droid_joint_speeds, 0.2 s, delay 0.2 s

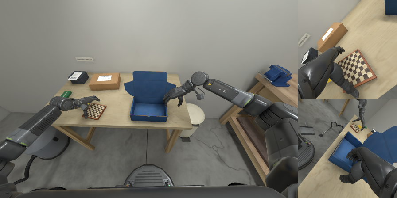R joints 67 47 -73 91 -77 65 129, 464 -159 985, 1 0 -100, 6 100 0, 64, tips 15 7 124, 21 86 125, 4 86 125, -13 87 121, -28 89 109. L joints 25 58 -30 88 61 -48 0, 505 396 896, 4 -1 -100, -97 24 -4, 96, tips 15 30 113, 21 -123 113, 4 -124 115, -12 -124 110, -29 -120 89. Torso joints 389. Base. Head -1 48. Camera 70 0 1480, 67 -1 -74, -2 -100 0

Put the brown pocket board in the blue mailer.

[0.00, 0.00, 0.00, 0.01, 0.00, 0.00, 0.00, 0.34, 0.000, 0.000, 0.000, 0.000, 0.000, 0.000, 0.000, 0.000, 0.000, 0.000, 0.000, 0.000, 0.000, 0.000, 0.000, -0.04, -0.06, -0.02, -0.11, -0.01, 0.10, -0.07, 0.00, 0.000, 0.000, 0.000, 0.000, 0.000, 0.000, 0.000, 0.000, 0.000, 0.000, 0.000, 0.000, 0.000, 0.000, 0.000, 0.000, 0.000, 0.000, 0.00, 0.00, 0.00]
